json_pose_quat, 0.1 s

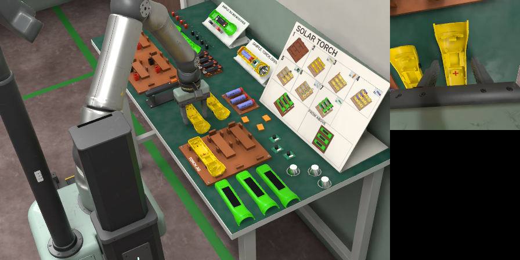R 300 -387 20, -6 0 -100, 3 100 0, 60. Camera -1019 140 1206, 70 -28 -66, -44 -90 -9
{"arm": {"position": [0.300, -0.387, 0.020], "rotation": [0.031, -0.015, -0.999, 0.000], "gripper": 0.060}}

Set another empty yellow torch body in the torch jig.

{"arm": {"gripper": 0.037}}
